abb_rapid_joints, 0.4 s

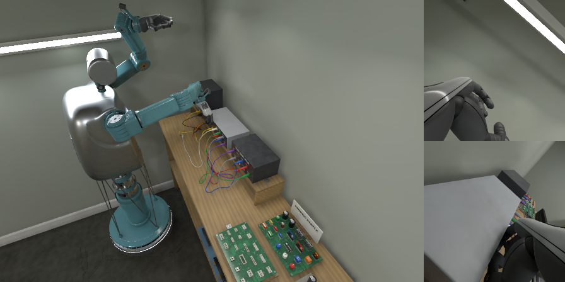R joints 106 7 -113 63 89 -103 151, 570 -149 978, 7 5 -100, -12 -99 -6, 8, tips 14 33 107, 18 66 109, 6 45 63. L joints 117 -8 -32 91 42 -87 118, 389 -146 1545, 15 -97 -17, -98 -13 -13, 18, tips 17 -24 107, 17 -70 108, 7 -43 74. Torso joints 306. Base. Camera -26 -1127 1743, 42 66 -62, 83 -56 -4
T_ROB_R: MoveAbsJ [106.4,6.8,-113.3,63.1,88.9,-102.5,150.8], vmax, fine, tool0;
T_ROB_R: g_MoveTo 7.8;
T_ROB_R: Set_thumb [13.5,32.6,107.0];
T_ROB_R: Set_index [17.5,65.7,109.2];
T_ROB_R: Set_middle [6.4,45.1,62.9];
T_ROB_L: MoveAbsJ [117.1,-8.1,-32.2,91.0,41.9,-87.0,117.5], vmax, fine, tool0;
T_ROB_L: g_MoveTo 17.9;
T_ROB_L: Set_thumb [17.0,-23.9,106.7];
T_ROB_L: Set_index [16.9,-70.0,107.6];
T_ROB_L: Set_middle [6.5,-43.5,74.1];
Set_torso [305.7];
Set_base [0.0,0.0,0.0];

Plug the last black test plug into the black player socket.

T_ROB_R: MoveAbsJ [107.2,8.3,-113.5,68.4,90.9,-102.5,156.5], vmax, fine, tool0;
T_ROB_R: g_MoveTo 11.7;
T_ROB_R: Set_thumb [13.6,30.6,107.0];
T_ROB_R: Set_index [17.5,67.9,109.2];
T_ROB_R: Set_middle [6.5,45.2,62.9];
T_ROB_L: Set_thumb [16.9,-23.8,106.7];
T_ROB_L: Set_index [16.8,-70.3,107.6];
T_ROB_L: Set_middle [6.6,-43.9,73.6];
Set_base [-0.3,-0.1,0.0];
